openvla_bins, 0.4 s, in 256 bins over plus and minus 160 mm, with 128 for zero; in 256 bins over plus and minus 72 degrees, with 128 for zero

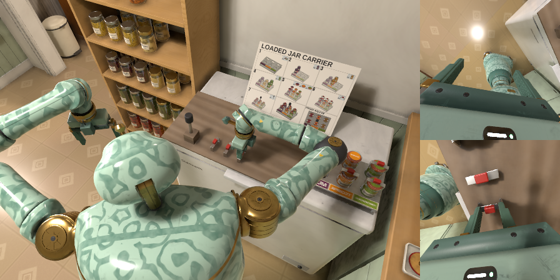R 129 48 1101, 4 60 80, 48 -71 51, 38. L -368 -4 920, 4 60 80, 99 -11 3, 110. Base. Camera 968, -4 -60 -80

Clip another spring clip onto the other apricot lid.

127 129 129 128 128 128 23 128 128 128 128 128 128 255 128 128 128
